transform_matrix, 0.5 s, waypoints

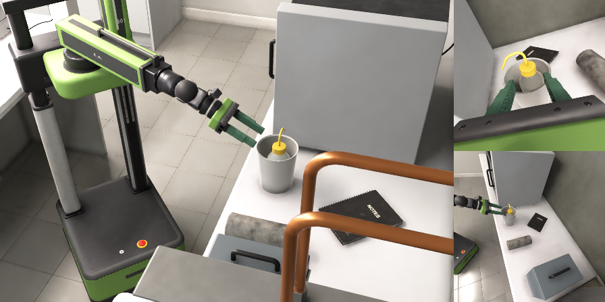R 735 343 1178, 69 58 -43, 64 -77 0, 58. Camera 1933 -333 2310, -68 33 -65, 45 89 -3
matrix: 0.329 0.640 0.694 0.735 0.275 -0.768 0.578 0.343 0.903 0.001 -0.429 1.178; gripper: 0.058

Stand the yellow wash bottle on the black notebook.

matrix: 0.376 0.640 0.670 0.785 0.316 -0.768 0.557 0.385 0.871 0.002 -0.492 1.163
